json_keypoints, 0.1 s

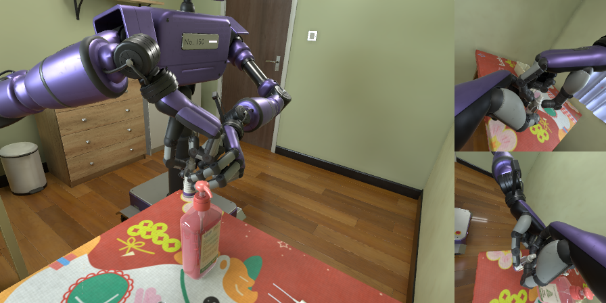R 593 -540 174, -3 -8 -100, 60 79 -8, 16, tips 28 52 196, 30 112 198, 11 76 121, -17 71 104, -39 70 94. L 590 -537 145, -26 -88 -39, -96 28 0, 29, tips 26 -53 217, 42 -107 218, 11 -110 219, -18 -75 98, -39 -73 89. Camera 1062 -1044 553, -51 75 -42, 81 59 6
{"right": {"points": [596.7, -530.2, 293.5, 582.3, -554.5, 175.5, 604.1, -526.0, 172.5], "thumb": [28.1, 51.7, 195.8], "index": [29.6, 112.0, 197.8], "middle": [11.1, 75.8, 121.0], "ring": [-17.0, 70.8, 104.3], "little": [-38.5, 70.3, 94.1]}, "left": {"points": [621.6, -431.0, 192.1, 566.8, -530.1, 145.4, 614.1, -544.0, 145.4], "thumb": [26.4, -53.1, 217.5], "index": [41.9, -107.1, 217.8], "middle": [10.8, -110.0, 219.2], "ring": [-18.0, -75.1, 98.4], "little": [-38.8, -73.0, 89.3]}}

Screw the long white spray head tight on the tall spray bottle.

{"right": {"points": [596.7, -530.2, 293.7, 582.8, -554.0, 175.6, 603.7, -526.7, 172.7], "thumb": [29.1, 53.7, 195.8], "index": [29.6, 111.0, 197.8], "middle": [11.1, 75.8, 129.0], "ring": [-16.6, 70.2, 112.0], "little": [-37.8, 70.1, 97.8]}, "left": {"points": [621.6, -431.0, 192.1, 573.8, -532.2, 145.4, 607.0, -542.0, 145.4], "thumb": [28.9, -80.5, 209.4], "index": [40.2, -96.2, 214.7], "middle": [10.1, -96.6, 213.9], "ring": [-18.4, -75.6, 97.8], "little": [-38.0, -72.4, 89.8]}}
